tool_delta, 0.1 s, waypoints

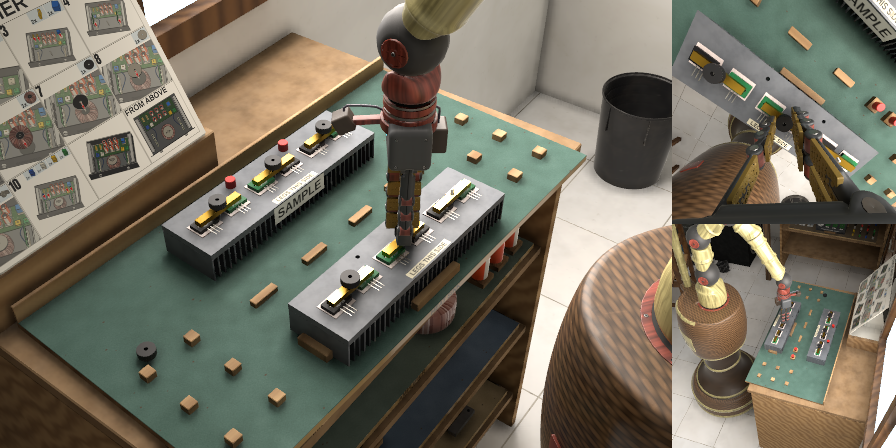R 76 788 878, -1 100 -1, 0 1 100, 23. Base. Camera 890, -1 67 74, 100 2 0

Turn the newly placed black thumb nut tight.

R499501499500499502477
